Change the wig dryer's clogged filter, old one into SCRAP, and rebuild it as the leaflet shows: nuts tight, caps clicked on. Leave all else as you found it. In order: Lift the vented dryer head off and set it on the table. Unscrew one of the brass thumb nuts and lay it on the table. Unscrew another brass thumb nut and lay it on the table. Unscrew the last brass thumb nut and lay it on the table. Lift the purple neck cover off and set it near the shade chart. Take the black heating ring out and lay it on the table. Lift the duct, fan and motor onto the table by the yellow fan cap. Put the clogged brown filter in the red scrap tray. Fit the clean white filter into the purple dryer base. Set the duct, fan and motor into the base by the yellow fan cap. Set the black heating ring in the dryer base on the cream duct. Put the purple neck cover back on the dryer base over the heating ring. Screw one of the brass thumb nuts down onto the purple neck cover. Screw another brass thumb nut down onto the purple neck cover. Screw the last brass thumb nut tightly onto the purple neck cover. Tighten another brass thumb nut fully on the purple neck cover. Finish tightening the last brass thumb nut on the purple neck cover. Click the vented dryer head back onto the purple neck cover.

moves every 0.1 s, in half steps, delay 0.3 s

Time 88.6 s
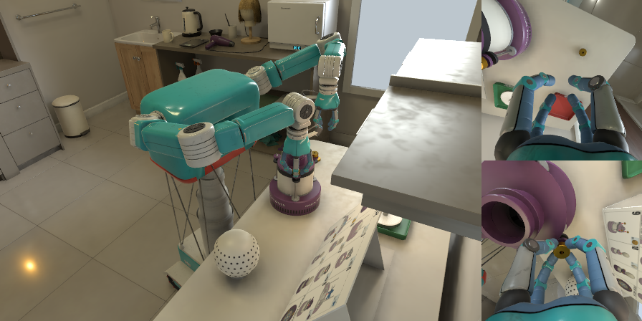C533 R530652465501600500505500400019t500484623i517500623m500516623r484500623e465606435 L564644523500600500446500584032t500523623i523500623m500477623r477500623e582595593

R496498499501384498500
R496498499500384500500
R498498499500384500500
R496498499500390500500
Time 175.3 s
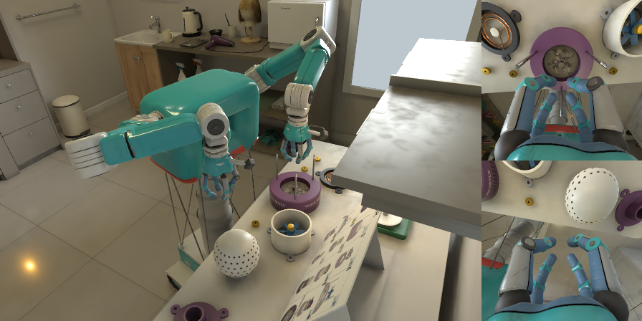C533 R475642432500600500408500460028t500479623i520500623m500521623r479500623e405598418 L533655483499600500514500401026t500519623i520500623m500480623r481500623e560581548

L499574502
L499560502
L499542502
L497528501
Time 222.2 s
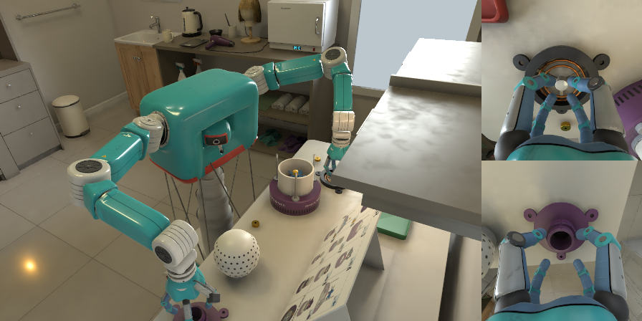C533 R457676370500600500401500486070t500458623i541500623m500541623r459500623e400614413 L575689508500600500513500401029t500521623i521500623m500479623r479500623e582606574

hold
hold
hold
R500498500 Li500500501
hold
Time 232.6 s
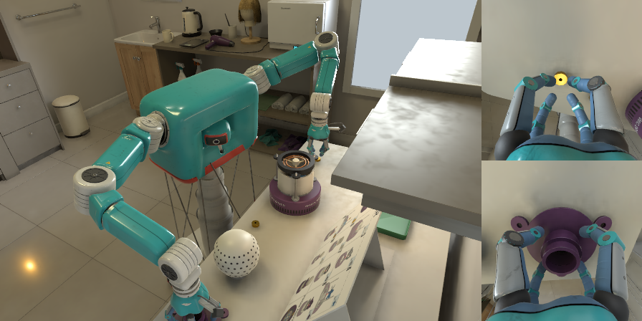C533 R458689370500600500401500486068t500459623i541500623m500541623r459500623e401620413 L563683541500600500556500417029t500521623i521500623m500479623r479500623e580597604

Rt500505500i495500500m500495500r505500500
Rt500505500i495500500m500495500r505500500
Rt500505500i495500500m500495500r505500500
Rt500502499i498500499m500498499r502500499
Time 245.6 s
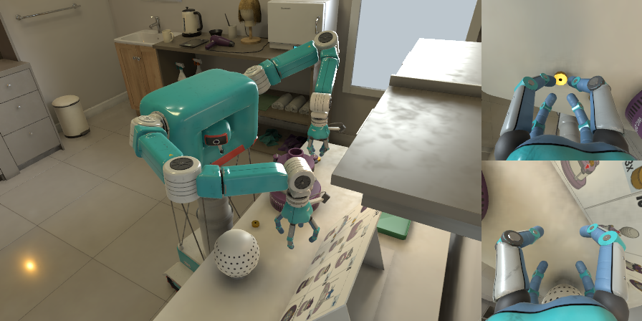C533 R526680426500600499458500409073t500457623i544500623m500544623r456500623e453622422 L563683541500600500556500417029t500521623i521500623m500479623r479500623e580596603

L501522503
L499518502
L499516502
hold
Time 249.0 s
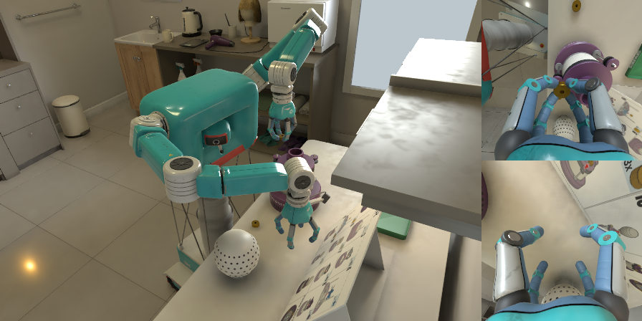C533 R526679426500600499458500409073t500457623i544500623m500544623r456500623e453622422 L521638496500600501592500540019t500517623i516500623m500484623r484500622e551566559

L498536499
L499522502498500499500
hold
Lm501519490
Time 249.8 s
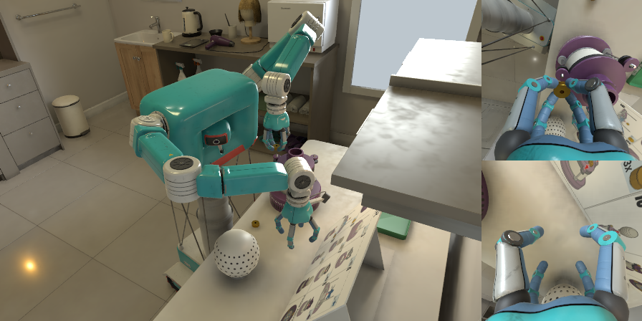C533 R526679426500600499458500409073t500457623i544500623m500544623r456500623e453622422 L518645493500600500587500548019t500517623i516500623m500484623r484500622e550568554

L499522508500482500500
L499516504
L499514502
L499512502
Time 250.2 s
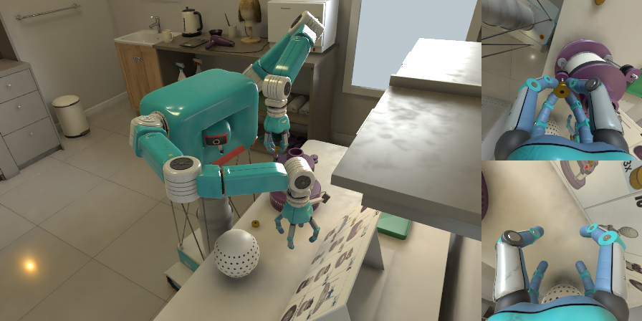C533 R526679426500600499458500409073t500457623i544500623m500544623r456500623e453622422 L518649494500600500581500558019t500517623i516500623m500484623r484500622e549568554

L499508502
Lm501518490
hold
hold
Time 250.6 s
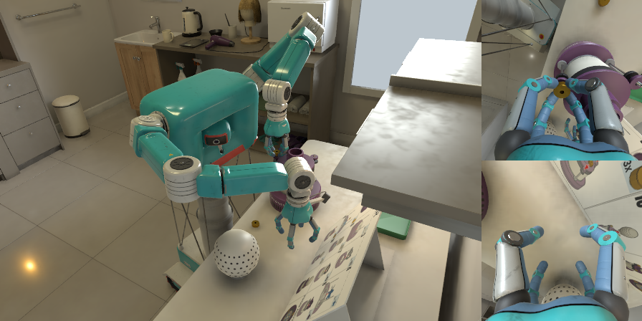C533 R526679426500600499458500409073t500457623i544500623m500544623r456500623e453622422 L518652494500600500581500559019t500517622i516500622m500484623r484500622e549568553

L498502499500514500500
L498502499500534500500
L497502501500554500500
L497502501501570498500m501518491
L499502502501592498500
L499502502500608500500
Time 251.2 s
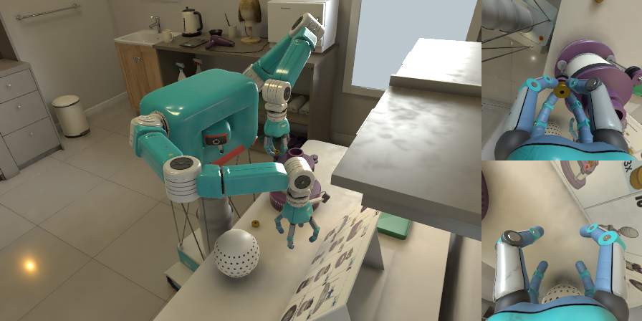C533 R526679426500600499458500409073t500457623i544500623m500544623r456500623e453622422 L518652494500600500589500545019t500517622i516500623m500484623r484500622e552570553

L499502502500616500500
L499502502498616499500
L499502502499616497500
L499502502501618498500
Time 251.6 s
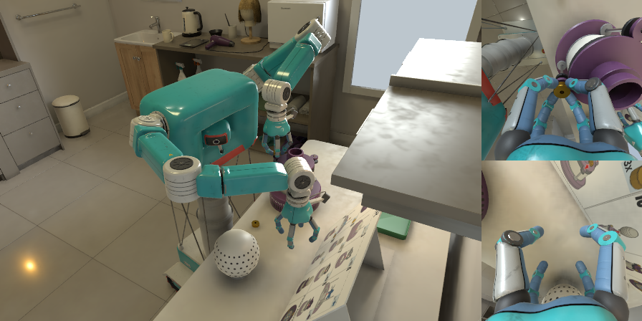C533 R526679426500600499458500409073t500457623i544500623m500544623r456500623e453622422 L518652494500600500597500476019t500517622i516500623m500484623r484500622e557577552

L499502502501620498500e517530494
L501502503500618500500i481501490m501518491
L501502503500618500500i481501490m501518491
L502502501501618498500i482501490m501518491
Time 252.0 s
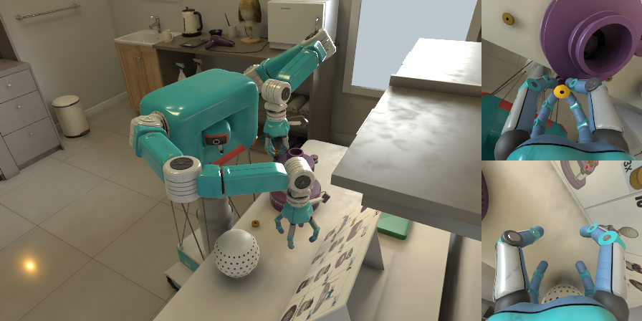C533 R526679426500600499458500409073t500457623i544500623m500544623r456500623e453622422 L518652494500600500545500411019t500517622i516500623m500484623r484500622e562584551

L502502501499616497500i482501490m501518491
L502502501498618499500i482501490m501518491r518501490
L502502501500618500500i482501490m501518491e510526496
L502502501501618498500i482501490m501518491
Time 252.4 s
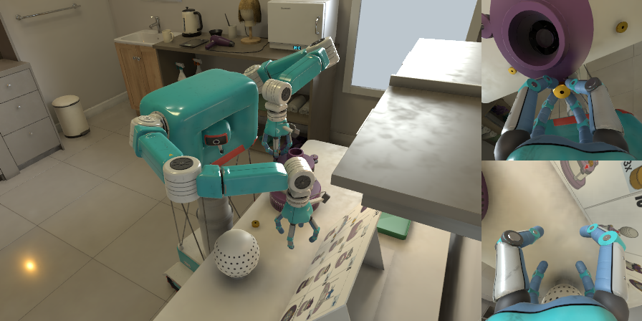C533 R526679426500600499458500409073t500457623i544500623m500544623r456500623e453622422 L518652494500600500460500408019t500517622i516500622m500484623r484500622e565590550

L502502501501618498500i482501490m501518491
L502502501501616498500i482501490m501518491
L502502501501616498500i482501490m501518491r517501491
L502500501498618499500i482501490m501518491r517501491
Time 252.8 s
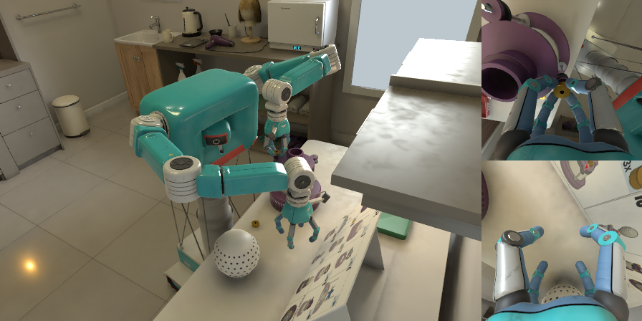C533 R526679426500600499458500409073t500457623i544500623m500544623r456500623e453622422 L518652494500600500404500471019t500517622i516500622m500484623r484500622e567596548

L502500501500618500500i481501490m502518491r517501491e506524496
L502500501501620498500i481501490m502518491r517501491
L502500501499618497500i481501490m502518491r517501491
L502498501498618499500i481501489m502518490r517501490
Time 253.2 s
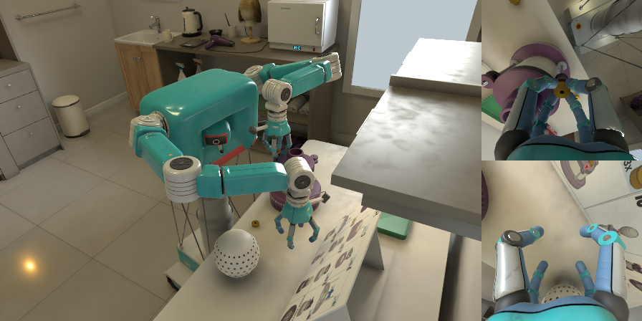C533 R526679426500600499458500409073t500457623i544500623m500544623r456500623e453622422 L518652494499600499416500554019t500517622i516500623m500484623r484500622e568601547

L502498501501618498500i481501489m502518490r517501490
L502498501501610498500i481501489m502518490r517501490
L502498501501568498500i481501490m502518491r517501491
L501498503500524500500i481501490m502518491r517501491e498496499
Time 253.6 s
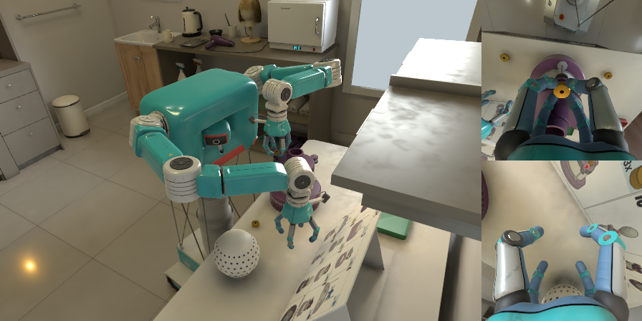C533 R526679426500600499458500409073t500457623i544500623m500544623r456500623e453622422 L518652494499600500488500599019t500517622i516500623m500484623r484500622e569606546

Li481501490m502518491r517501491
Li481501489m502518490r517501490
Lt500491495i485501492m501514493r513501493
L502498501501494498500t500497499i495500498m501505498r505500498
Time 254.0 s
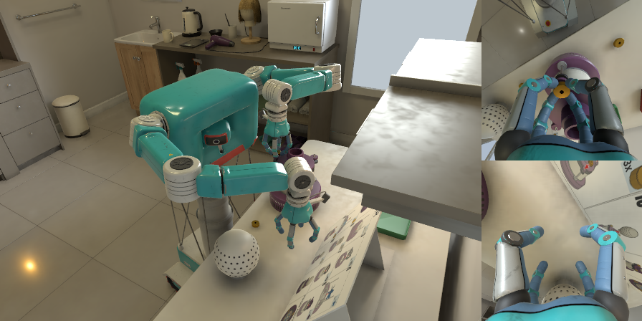C533 R526679426500600499458500409073t500457623i544500623m500544623r456500623e453622422 L518652494499600500528500596019t500517622i516500623m500484623r484500622e569607546

L502498501501486498500t500501500i501500500m500499500r499500500
L501498503500470500500t500502500i502500500m500498500r498500500
L499498502500450500500t500503500i503500500m500497500r497500500
L499498502500422500500t500503500m500497500r496500500
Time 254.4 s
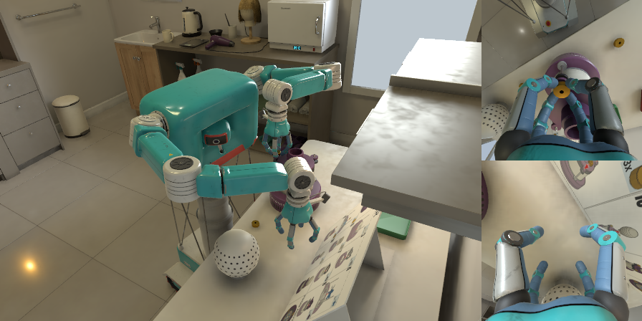C533 R526679426500600499458500409073t500457623i544500623m500544623r456500623e453622422 L518652494500600501526500597021t500517623i517500623m500484623r484500622e569606545

L498496499500398500500t500502500r497500500
L497496501500388500500
L499498502500388500500i501500500m500497500
L499498502499388502500i502500500r499500501e495474507
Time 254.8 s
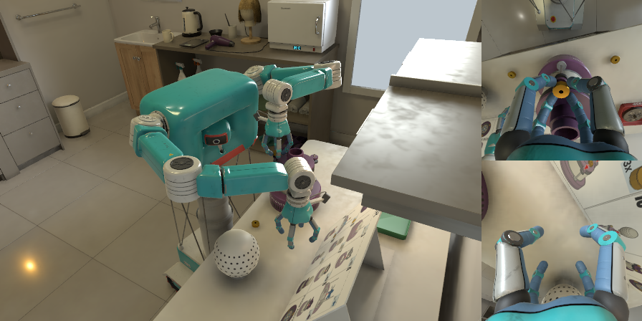C533 R526679426500600499458500409073t500457623i544500623m500544623r456500623e453622422 L518652494500600500479499598027t500521623i521500623m500480623r480500622e569604546

L499496502499388502500t500501501
L502498501500386500500t500501500m500497500
L500498500500386500500t500501500r499500500
L497496501500386500500
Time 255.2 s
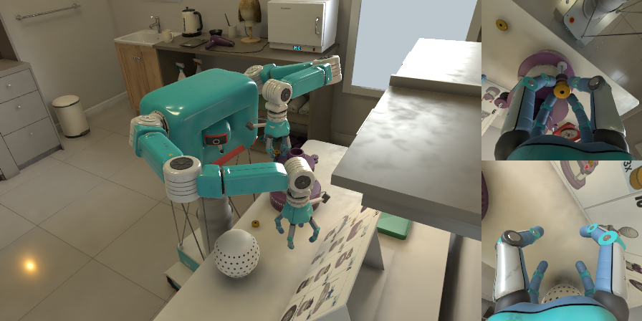C533 R526679426500600499458500409073t500457623i544500623m500544623r456500623e453622422 L518652494500600500413500550029t500521623i522500623m500479623r479500623e568599548

L497496501499386502500
L497496501499386502500e491472507
L497498501499386502500
L497498501500386500500
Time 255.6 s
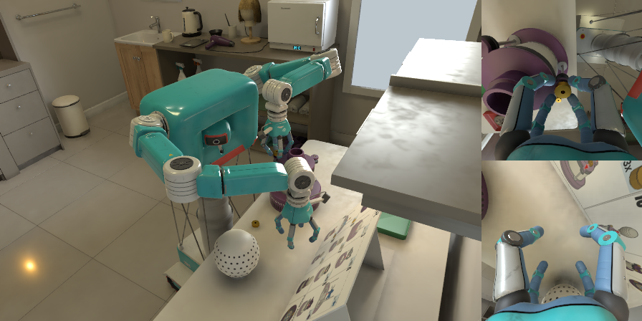C533 R526679426500600499458500409073t500457623i544500623m500544623r456500623e453622422 L518652494500600500405500468032t500522623i523500623m500477623r478500623e566595548

L501498503502386501500
L502498501499386502500e487470506
L497496501499388502500
L497496503500388500500
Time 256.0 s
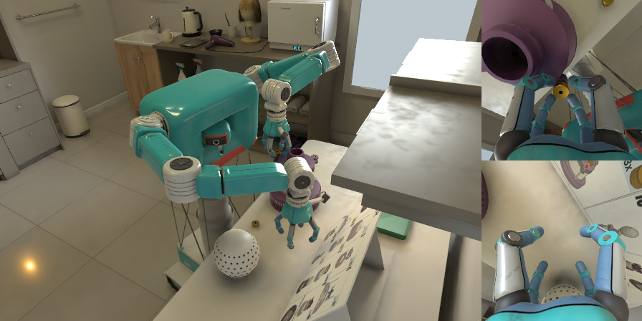C533 R526679426500600499458500409073t500457623i544500623m500544623r456500623e453622422 L518652494500600500462500408032t500522623i522500623m500477623r478500623e564589550

L499498502502388501500
L500498500501388503500e479468505
L497498501499386502500
L497496501500386500500
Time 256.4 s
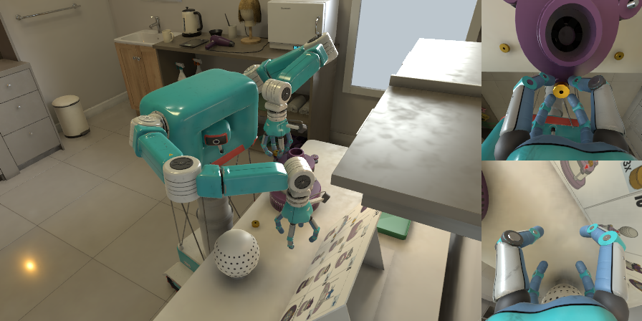C533 R526679426500600499458500409073t500457623i544500623m500544623r456500623e453622422 L518652494500600500544500410032t500522623i522500623m500477623r478500623e561582551

L499498502502386501500t500501501
L499498502502386501500
L497496501500394500500
L497496501500434500500
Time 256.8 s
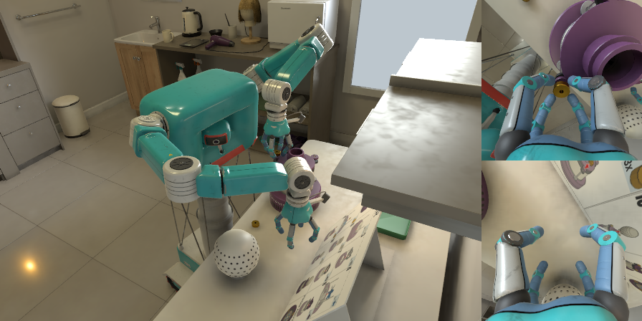C533 R526679426500600499458500409073t500457623i544500623m500544623r456500623e453622422 L518652494500600500596500473032t500522623i522500623m500477623r478500623e556575552

L497498501500478500500
hold
hold
hold
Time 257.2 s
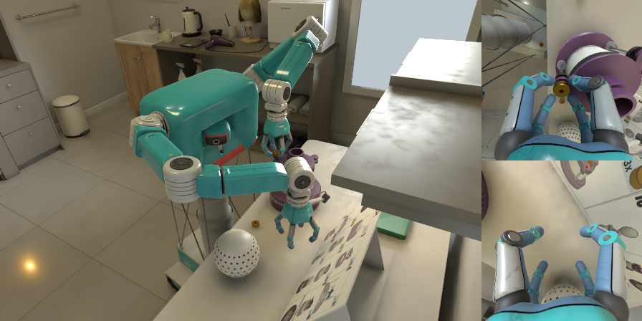C533 R526679426500600499458500409073t500457623i544500623m500544623r456500623e453622422 L518652494500600501594500533032t500523624i522500623m500477623r478500623e552571552

hold
L499496502500502500500t500494499i495500500m500505500r505500500
L499496504500504500500
L499496504500508500500t500494500i495500500m500505500r505500500
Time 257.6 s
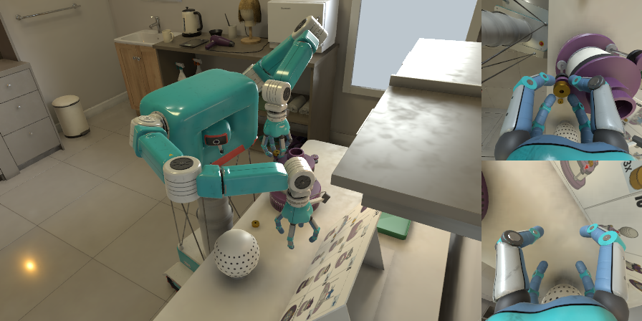C533 R526679426500600499458500409073t500457623i544500623m500544623r456500623e453622422 L518652494500600500594500533032t500523624i522500623m500477623r478500623e552571552

L499496502500514500500t500501500i495500500m500505500r505500500
L497496501500530500500t500499500i499500500m500501500r501500500
L497498501498548499500t500494497i492500496m500508496r508500496
L499498502498576499500t500488494i485500492m500514492r515500492
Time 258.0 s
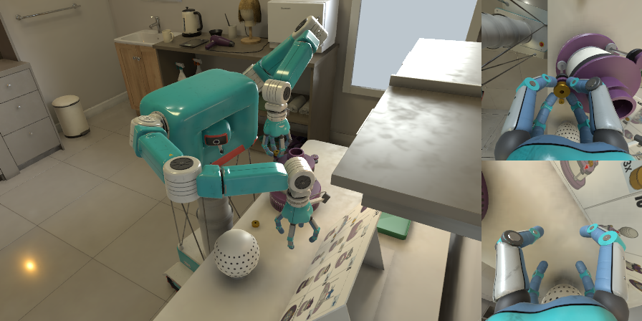C533 R526679426500600499458500409073t500457623i544500623m500544623r456500623e453622422 L518652494500600501596500529024t500518624i519500623m500481623r481500624e553572553

L499498502500600500500t500485492i481500489m500519489r519500489
L500496500500610500500m500517491
L500496500499612497500t500487494i483500491e519526497
L499496502499612497500
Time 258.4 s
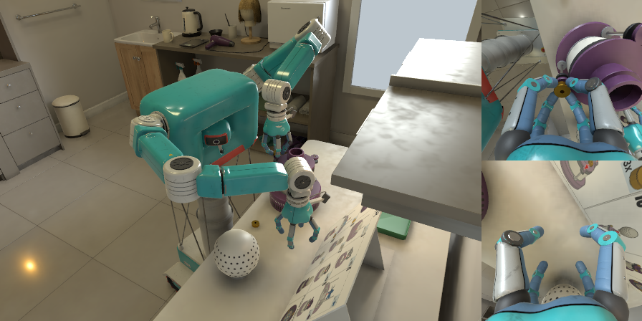C533 R526679426500600499458500409073t500457623i544500623m500544623r456500623e453622422 L518652494500600500599500484020t500517623i516500622m500484622r483500623e557577552

L499496502498614499500
L500496500500616500500
L499496502501616498500
L499496502499614497500
